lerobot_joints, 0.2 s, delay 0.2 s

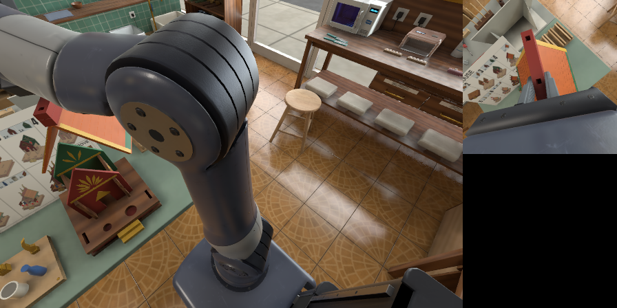R joints -24 15 65 -25 80 51, 530 107 420, 47 -25 -85, -46 -89 1, 22. Torso joints 466. Base. Camera -6 101 684, 43 -43 -79, -70 -71 0
{"j1.pos": -24.0, "j2.pos": 14.7, "j3.pos": 65.3, "j4.pos": -25.2, "j5.pos": 79.9, "j6.pos": 51.5, "grip.pos": 20, "t1.pos": 465.7, "forward.pos": 0.0, "left.pos": 0.0, "turn_left.pos": 0.0}

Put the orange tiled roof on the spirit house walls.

{"j1.pos": -27.5, "j2.pos": 15.2, "j3.pos": 70.8, "j4.pos": -20.7, "j5.pos": 69.6, "j6.pos": 41.8, "grip.pos": 0, "t1.pos": 465.8, "forward.pos": 0.0, "left.pos": -0.2, "turn_left.pos": 0.0}
